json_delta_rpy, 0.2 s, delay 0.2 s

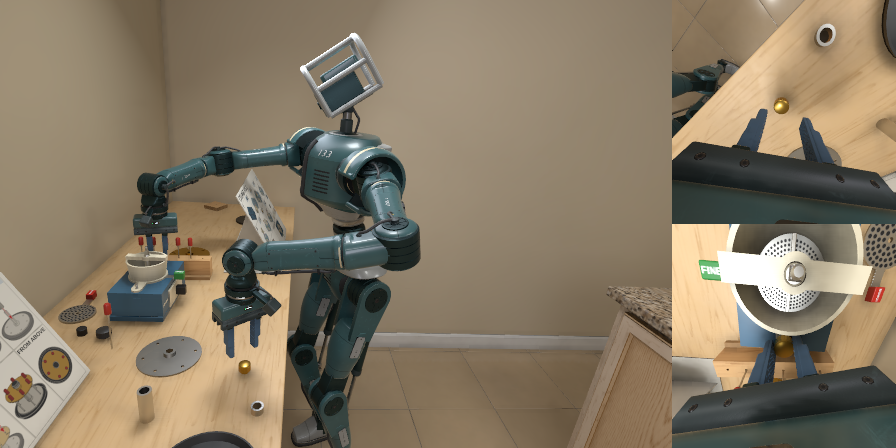R 568 -73 110, 0 0 -100, 100 -5 0, 25. L 426 365 71, -1 -1 -100, 96 28 -1, 46. Base. Camera 583 1051 606, -44 -84 -33, -90 43 8

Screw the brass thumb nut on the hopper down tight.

{"right": {"position": {"x": 0.4, "y": 0.0, "z": -0.1}, "rotation": {"roll": 0.0, "pitch": 0.1, "yaw": -1.5}, "grip": 0.36}}
